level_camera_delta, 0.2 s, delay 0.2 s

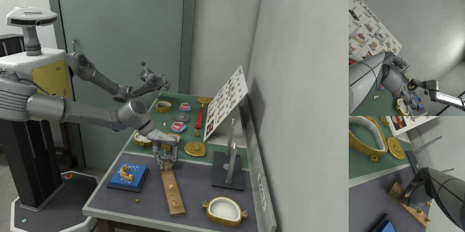R -7 556 696, 8 93 -36, 98 0 21, 1, tips 16 37 134, 17 61 136, 7 47 75, -10 44 67. L -87 393 1119, -24 2 -97, -96 17 24, 104, tips 9 10 133, 25 -112 135, 7 -113 135, -11 -113 131. Camera 587, 2 45 89, 100 -4 0

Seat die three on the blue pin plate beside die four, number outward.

R494466499499503499499t501511497i502489496m500500495r500501496 L500500500500500500500
